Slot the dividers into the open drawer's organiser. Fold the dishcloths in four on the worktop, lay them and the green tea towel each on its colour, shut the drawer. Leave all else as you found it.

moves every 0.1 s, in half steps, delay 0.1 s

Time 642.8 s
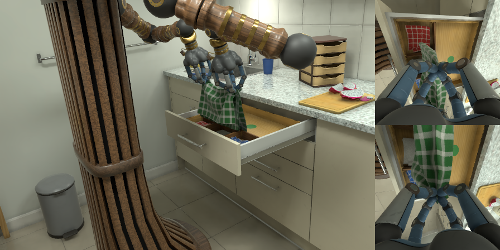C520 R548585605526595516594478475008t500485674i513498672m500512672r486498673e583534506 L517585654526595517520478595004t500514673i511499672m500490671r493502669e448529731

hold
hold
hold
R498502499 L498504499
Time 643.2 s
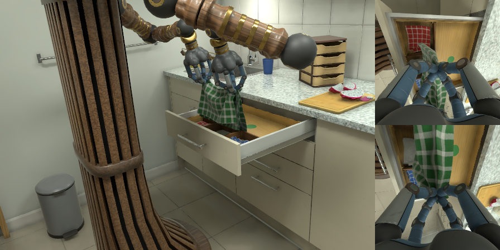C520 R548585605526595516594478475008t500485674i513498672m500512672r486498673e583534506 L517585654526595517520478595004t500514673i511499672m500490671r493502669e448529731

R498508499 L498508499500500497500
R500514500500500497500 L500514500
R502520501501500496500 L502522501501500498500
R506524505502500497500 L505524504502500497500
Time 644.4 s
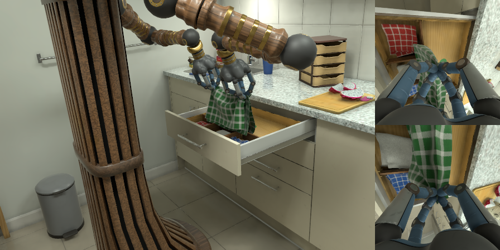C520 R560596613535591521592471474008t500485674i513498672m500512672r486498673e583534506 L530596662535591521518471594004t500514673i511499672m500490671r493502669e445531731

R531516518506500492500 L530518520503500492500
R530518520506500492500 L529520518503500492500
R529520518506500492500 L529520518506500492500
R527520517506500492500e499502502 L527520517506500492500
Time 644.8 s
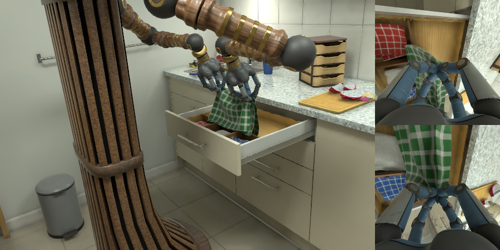C520 R568600618540588524590467473008t500485674i513498672m500512672r486498673e583535506 L537600666539589524516468593004t500514673i511499672m500490671r493502669e446531731

R528522516505500494500e500500503 L527522517504500491500
R527522517505500494500e499504504 L527524517504500491500
R525524516505500494500e496508505 L527524517505500494500
R525524516505500494500e496508505 L525524516505500494500
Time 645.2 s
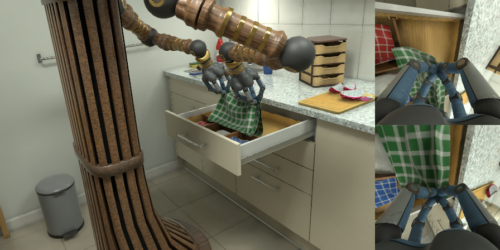C520 R575606622545585527588463471008t500485674i513498672m500512672r486498673e582536507 L545606671545585528514463592004t500514673i511499672m500490671r493502669e447533730

R525526516505498494500 L524526515503500492500
R524526515505500494500 L524526515503500492500t500481488
R521524513505500494500 L522524514504500495500
R515520511504500495500 L516520509504500495500
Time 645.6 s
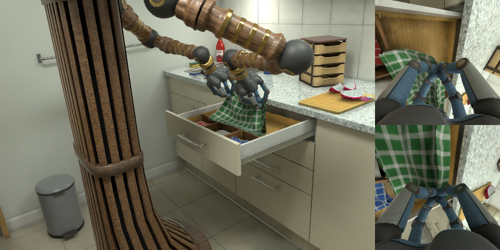C520 R580611625548583529587460470007t500485674i513498672m500512672r486498673e582538508 L550611674548583529512460591004t500514674i511499672m500490671r493502670e447535729

R512516507502500497500 L511516508t500481487i473502480m500525481r522498483
R509510504502500497500 L508510506502500497500m500526481
R503506502e502498504 L503506502
L500502500
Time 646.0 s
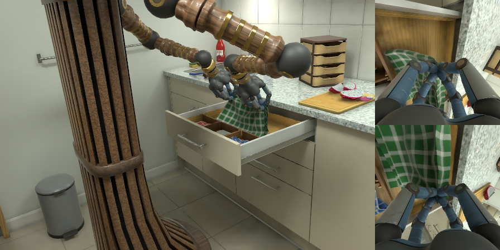C520 R583615627550581530586458470007t500485674i513498672m500512672r486498673e580540508 L553615676550581531511459590004t500514674i511498672m500490671r493502670e448537728

R498498499
hold
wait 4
R500502500501500498500 L500500500
R503504502 L502504501500500497500
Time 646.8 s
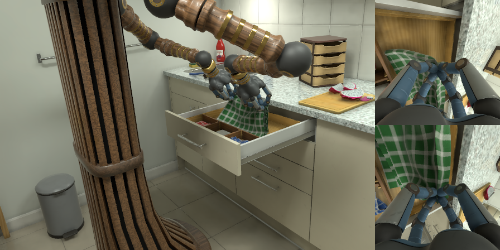C520 R584615627550581531586458470007t500485674i513498672m500512672r486498673e581540509 L553615676550581531511458590004t500514674i511499672m500490671r493502670e448537728

R506508505502500497500 L506508505501500496500
R511514505504498495500 L510512507504500495500
R514520508504498495500 L514518508504500495500
R516522509505500494500 L516522509505502494500
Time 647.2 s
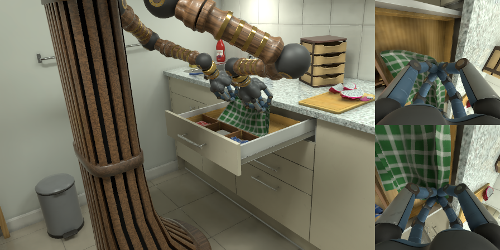C520 R586618629552579532585456470007t500485674i513498672m500512672r486498673e580541509 L555617678552579532510457590004t500514674i511499672m500490671r493502670e447538727

R515522511505500494500e496510509 L516524509505502494500
R515522511505500494500e497508510 L516522509505500494500
R517522510503500492500 L517522510503500492500i472501479
R517524510505500494500 L517524510503500492500
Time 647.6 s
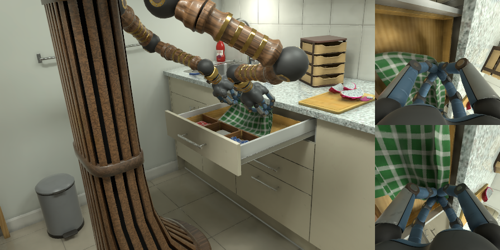C520 R590623631556575534583453468007t500486674i513498672m500512672r486498673e579543510 L560623680556576534508454588004t500514674i510499672m500490671r493502670e448541725

R517524510505500494500 L515524511505500494500
R516524509505498494500 L516522509506500492500
R516524509506498492500e494512508 L516522509504500491500
R516524509506500492500 L516524509504500491500
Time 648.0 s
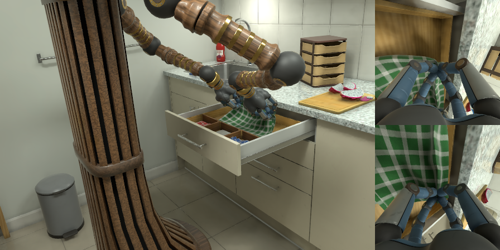C520 R594628634559572537580450467007t500486674i513498672m500512672r486498673e577547511 L564628683560571537506450587004t500514674i510499672m500490671r493502670e448545723

R515524511506500492500 L515524511506500492500
R515524511506500492500 L515524511506500492500
R516524509504500491500 L515524511506500492500
R514524508504500491500e491514513 L513524509504500491500
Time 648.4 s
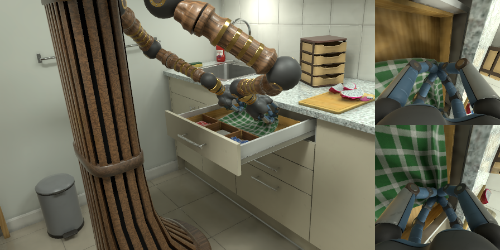C520 R598634636564566539577447465007t500486674i513498672m500512672r486498673e575551513 L568634685564566539503447585004t500514674i510499672m500490671r493502670e449549720

R511520508505500494500 L512520507503500492500
R511516505504500495500 L510518507504500495500
R508512503504500495500 L506512505502500497500
R503506502 L504506501502502497500
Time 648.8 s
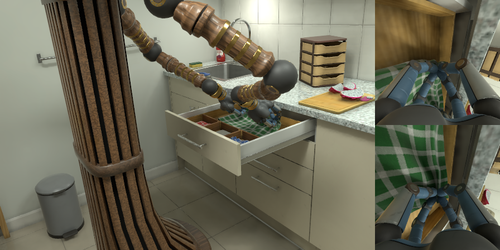C520 R601638638567562541575444463007t500486674i513498672m500512672r486498673e573554515 L571638687567562541500445583004t500514674i510499672m500490671r493502670e449552718

hold
hold
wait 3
R501500498
hold
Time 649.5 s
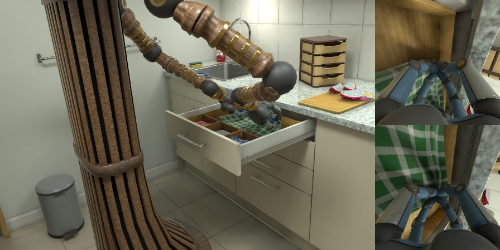C520 R602639639567561542574444463007t500486674i513498672m500512672r486498673e572555515 L571639687568561541500444583004t500514674i510499672m500490671r493502670e449553717

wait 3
Rt500516489i475502483m500476483r525502482 Lt500483489i476501482m500523484r519498486
Rt500506497i489502494m500489495r512502494 Lt500493496i490501494m500509495r506498497
R498496499t500492503i507502503m500508504r493502503 Lt500508503i509501504m500490505r486498506
R497496498t500488505i514502506m500515506r487502506 L498498499500498500500t500513504i516501506m501483507r480498508
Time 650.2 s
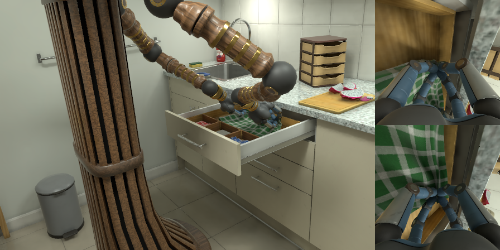C520 R602639638567561542574444463008t500485674i513498673m500513672r486498673e572555515 L571639687568561541500444583005t500515674i511499673m499490672r493502671e449553717

Rt500484505i518502506m499519506r483502506 Lt500513504i518501506m501484505r481498507
Rt500491503i512500504m500513504r488501504 L497496498t500509502m500488503r487499504
R498498499t500495500i507500501r493500501 Li507500501m500493501r493500502
R497496498t500498500m500503500 Lt500504500i505500500m500495501r494500501
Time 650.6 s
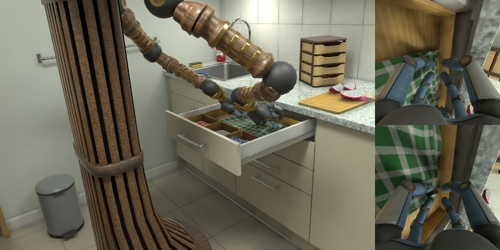C520 R602639638567561542574444463040t500470679i529500679m500530679r471500679e572555515 L571639687567561542499444583036t500529679i528500679m500473678r473500678e449553717

Rt500496500i504500500m500504500r496500500 Lt500504500i505500500m500495500r495500500
L497498498t500504500i504500500m500495500r495500500
R496496499t500496500i504500500m500504500r496500500 Lt500504500i504500500m500495500r495500500
Ri503500500r497500500 L497496500t500503500i504500500
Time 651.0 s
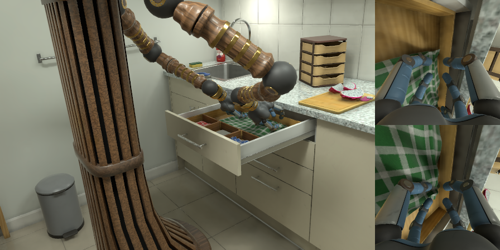C520 R602639638567561542574444463048t500466679i534500679m500534679r466500679e572555514 L571639687567561542499444583047t500533679i533500679m500467679r467500679e449553717

Rt500497500i504500500m500503500r496500500 L497496500t500504500i504500500m500496500r496500500
R498498499502500501500 Lr498500500
Rt500498500m500502500
hold
